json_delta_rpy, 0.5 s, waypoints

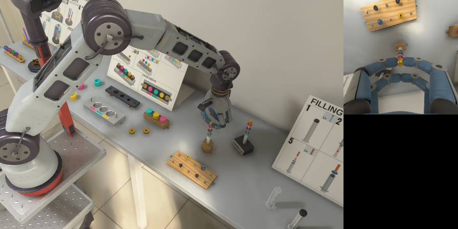R 656 520 938, 0 0 -100, -98 21 0, 7, tips 18 -12 130, 18 11 130, -18 6 128, -18 -6 128. Camera 965 -155 1697, -43 57 -71, 79 62 2

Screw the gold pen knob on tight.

{"arm": {"position": {"x": 13.9, "y": -13.6, "z": -0.7}, "rotation": {"roll": -0.4, "pitch": 0.3, "yaw": -63.5}, "grip": 0.00, "thumb": {"thumb_x": 0.0, "thumb_y": 3.6, "thumb_z": -1.5}, "index": {"index_x": 0.0, "index_y": -6.9, "index_z": -2.8}, "middle": {"middle_x": 0.0, "middle_y": -1.9, "middle_z": -0.6}, "ring": {"ring_x": 0.0, "ring_y": 2.1, "ring_z": -0.6}}}
